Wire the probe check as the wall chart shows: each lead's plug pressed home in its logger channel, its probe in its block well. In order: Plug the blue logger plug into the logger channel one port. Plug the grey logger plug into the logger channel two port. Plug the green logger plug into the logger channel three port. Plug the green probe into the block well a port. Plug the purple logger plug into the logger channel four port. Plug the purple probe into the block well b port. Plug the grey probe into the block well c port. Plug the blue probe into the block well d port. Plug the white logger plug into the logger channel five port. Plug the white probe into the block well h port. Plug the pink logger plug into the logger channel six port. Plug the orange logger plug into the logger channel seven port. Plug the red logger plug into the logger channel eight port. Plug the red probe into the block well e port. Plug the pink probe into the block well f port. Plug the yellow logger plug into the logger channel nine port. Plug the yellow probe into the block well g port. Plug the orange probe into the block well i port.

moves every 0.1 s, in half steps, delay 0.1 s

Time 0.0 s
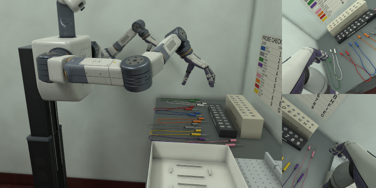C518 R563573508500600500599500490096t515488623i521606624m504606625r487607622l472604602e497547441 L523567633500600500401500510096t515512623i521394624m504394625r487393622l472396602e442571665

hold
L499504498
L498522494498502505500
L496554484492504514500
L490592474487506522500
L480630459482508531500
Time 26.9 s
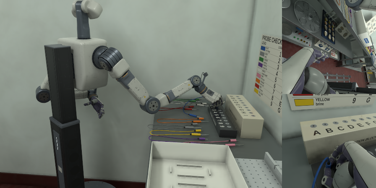C518 R623637608541584535570496428002t519534606i519557608m507545562r490543555l478542550e515624574 L426646612476504403413455520096t515512623i521394624m504394625r487393622l472396602e341627632

hold
R503520501
hold
Rt501515492i503484491
R503510501t500505497i501494497
R501502502t500499500i500501500
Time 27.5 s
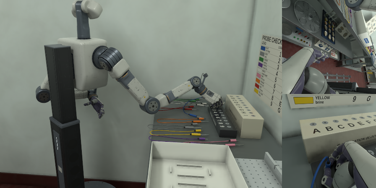C518 R623638608541584535570496428002t519534606i519557608m507545562r490543555l478542550e514624574 L426646612476504403413455520096t515512623i521394624m504394625r487393622l472396602e341628632

R501500502t500496500i500503500
Rt500494500i500505500
R501498502t499492502i499509500m500499505r500498504l500498504
Rt499497501i499506500m500498507r500499503l500499503
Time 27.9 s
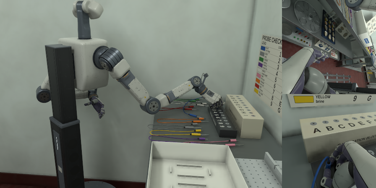C518 R623639609540585535570496428007t519531606i519560608m507545562r490543555l478542550e514624574 L426646612476503403413454520096t515512623i521394624m504394625r487393622l472396602e341628632

Rm500499509r500498507l501498506
Rr500499504l501499503
Rt499501500m500500505l500500502
R499494498r500500502l500500502
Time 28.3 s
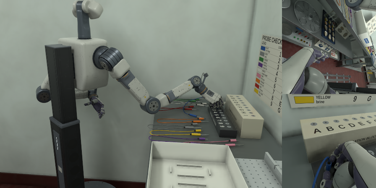C518 R623638609540585535570496428012t518527607i518566608m507543571r490540562l479539556e514624574 L426646612476504403413454520096t515512623i521394624m504394625r487393622l472396602e341628632

R494486496r500500502
R489472489500498500500r500500502
R483460483496494501500r500500502l500500502
R476454477493486503500r500500502
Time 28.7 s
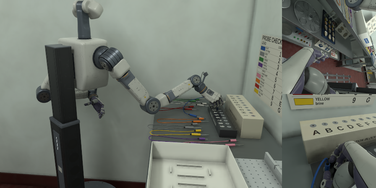C518 R622636608540585535570496429012t518528607i518566608m507543574r490540564l478539558e514624574 L426646612476503403413454520096t515512623i521394624m504394625r487393622l472396602e341628632

R472458472488474507500l501500501
R471470469483460511500
R472484468477448513500
R472496468473442513500e512492422
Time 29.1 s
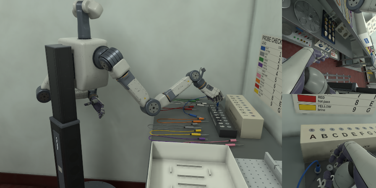C518 R617628603532589534580494440012t518528607i518566608m507543574r490540566l479539559e515625567 L426646612476503403413454520096t515512623i521394624m504394625r487393622l472396602e341628632

R472500468473438513500
R471500469473438508500
R471502469475436503500
R468502467476436499500
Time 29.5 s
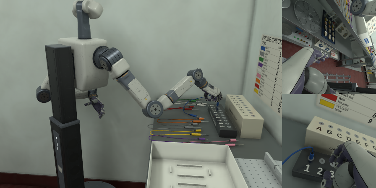C518 R611628597513596526597493477011t518528607i518566608m507543574r490540566l479539559e517623553 L426646612476504403413454520096t515512623i521394624m504394625r487393622l472396602e341628632

R468502467475436497500
R466502468476436494500
R466502468477436490500
R463502467479438485500
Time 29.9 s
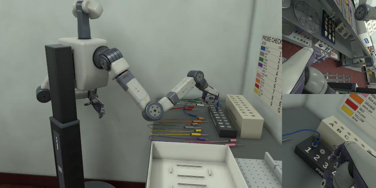C518 R604628590507599513597491520011t518528607i518566608m507543574r490540566l479539559e516620538 L426646612476504403413454520096t515512623i521394624m504394625r487393622l472396602e341628632

R463502467480438482500
R461504466481438479500
R463504465480438476500
R461504466481440473500
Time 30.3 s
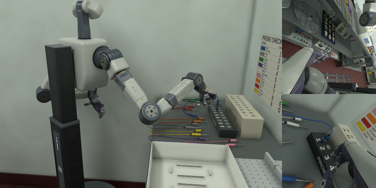C518 R598629583515599503579486559011t518528607i518566608m507543574r490540566l479539559e511617523 L426646612476503403413454520096t515512623i521394624m504394625r487393622l472396602e341628632

R461504466481442469500
R460506464482444466500
R460506464482444464500e442494450
R459506462483446462500
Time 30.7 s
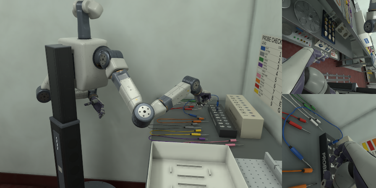C518 R591629576534594500547482586011t518528607i518566608m507543574r490540566l479539559e502614510 L426646612476503403413454520096t515512623i521394624m504394625r487393622l472396602e341628632

R459506462485446461500
R459508460484448459500
R459508460484450455500
R461512460486452454500
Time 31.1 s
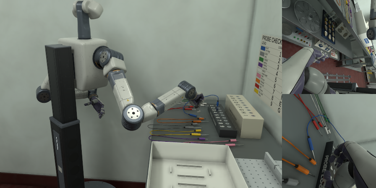C518 R584630569556582507510485598011t518528607i518566608m507543574r490540566l479539559e490613501 L426646612476504403413454520096t515512623i521394624m504394625r487393622l472396602e341628632

R464514463489456455500
R470522467489460461500
R477528475490470469500
R485530484494480479500
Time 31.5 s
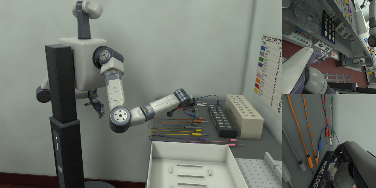C518 R577632563574564521478494597011t518528607i518566608m507543574r490540566l479539559e477614499 L426646612476504403413454520096t515512623i521394624m504394625r487393622l472396602e341628632

R493528492
R497520499499496496500
R500512500
hold
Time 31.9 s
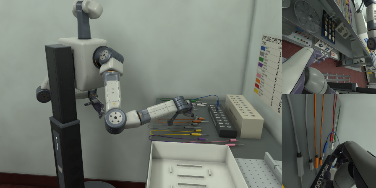C518 R576637561578557526469499595011t518528607i518566608m507543574r490540566l479539559e472617500 L426646612476504403413454520096t515512623i521394624m504394625r487393622l472396602e341628632

hold
hold
R509510501500504500500
R517522504500508500500
